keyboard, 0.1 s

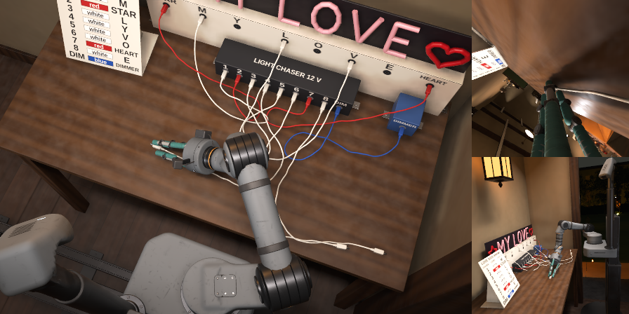R -240 1499 619, -78 50 37, 46 87 -21, 26. Base. Camera 1522, -1 93 36, 100 1 0

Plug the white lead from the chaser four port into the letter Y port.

> f1 x17
